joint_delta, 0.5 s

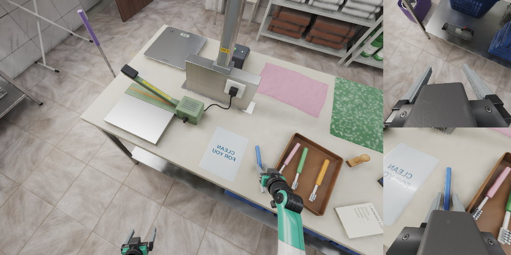R joints 21 9 71 14 -40 -21, 446 -333 918, 67 -9 -74, -14 -99 0, 28. L joints 0 -22 88 0 -38 0, 238 199 835, 48 0 -88, 0 -100 0, 80. Torso joints 470. Base. Camera 264 -6 1688, 46 -4 -88, -9 -100 0

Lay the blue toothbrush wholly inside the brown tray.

R499510468504519495472 L501500500500499499500 B500500500
